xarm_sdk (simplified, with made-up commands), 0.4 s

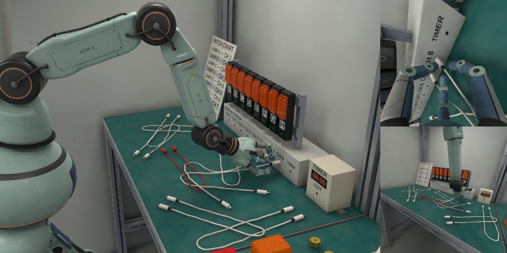R 655 -118 42, 84 4 -54, -54 17 -82, 26, tips 0 -20 146, 19 10 146, -18 10 146. Base. Camera 23 -1136 681, 32 86 -40, 94 -35 -2
arm.set_servo_cartesian([655.3, -118.0, 42.5, -123.4, 9.1, -93.5])
arm.set_gripper_position(153)
arm.move_thumb(0.0, -20.4, 145.7)
arm.move_index(18.8, 9.9, 146.3)
arm.move_middle(-18.0, 10.2, 146.3)
base.move(0.0, 0.0, 0.0)

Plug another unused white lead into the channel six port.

arm.set_servo_cartesian([610.4, -84.7, 86.5, -143.4, 28.2, -127.0])
arm.set_gripper_position(159)
arm.move_thumb(0.0, -20.8, 145.9)
arm.move_index(17.6, 10.2, 145.9)
arm.move_middle(-17.2, 9.9, 145.9)
base.move(0.0, -0.1, 0.0)
